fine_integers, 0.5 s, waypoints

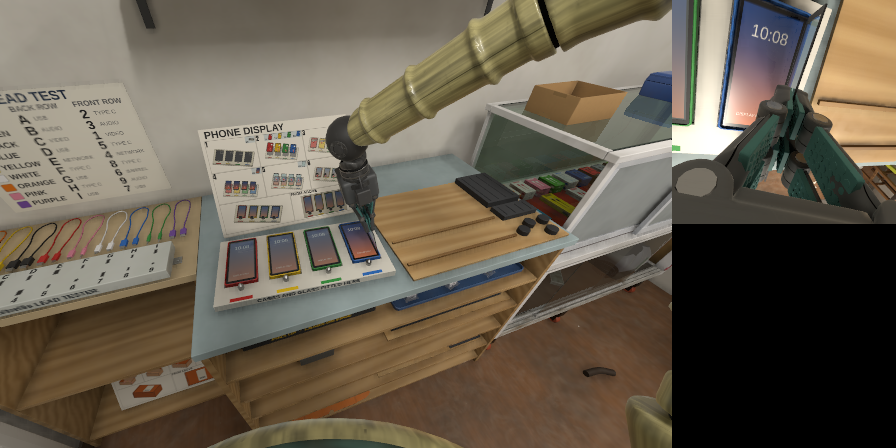R 668 -75 949, 6 -24 -97, 23 -94 25, 0. Base. Camera 135 0 1391, 76 0 -65, 1 -100 0
66795,-7473,94879,28725,3462,390,7,0,0,0

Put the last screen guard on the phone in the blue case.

66977,-7788,93861,28799,3522,417,0,-13,4,1
